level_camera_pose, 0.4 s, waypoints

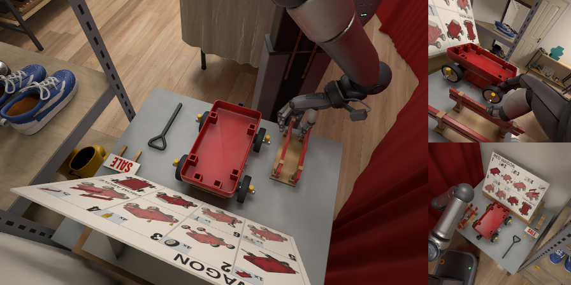R 193 524 351, -23 91 -35, -90 -6 43, 29, tips 12 19 104, 20 60 106, 5 60 105, -8 34 56. Base. Camera 653, 0 86 51, 100 0 0
R548631338477591465410494543029t500500500i500500500m500500500r500500500 B500500500

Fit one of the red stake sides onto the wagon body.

R549632337477590464410494543027t500502500i500497500m500498500
